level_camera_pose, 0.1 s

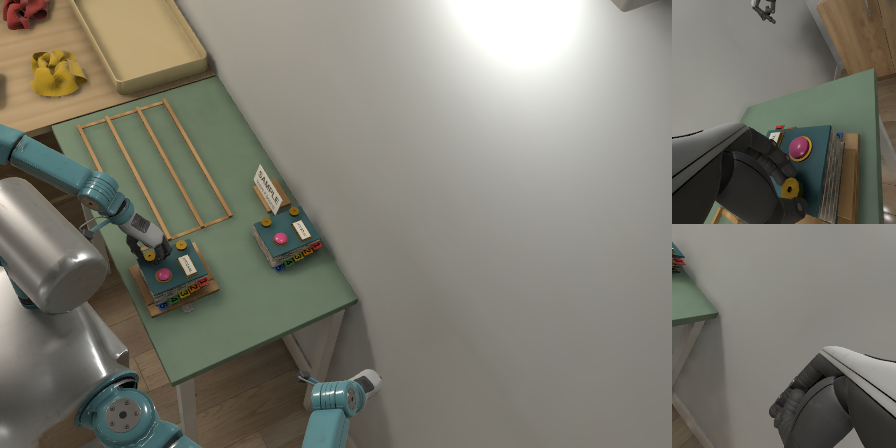R 229 1492 581, 0 100 0, 77 -1 64, 0, tips 21 44 80, 18 48 125, 6 43 74. L -253 1575 947, -1 100 0, -98 -1 21, 25, tips 16 -26 124, 24 -65 125, 6 -67 125. Base. Camera 1665, 10 82 56, 99 -12 0
R557873395500600500577499564000t500500500i500500500m500500500 L437894487499600500402499521025t500500500i500500500m500500500 B500500500

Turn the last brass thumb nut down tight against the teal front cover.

Ri500499499m500500501 L437894487499600500402499482024i500501500m500501500
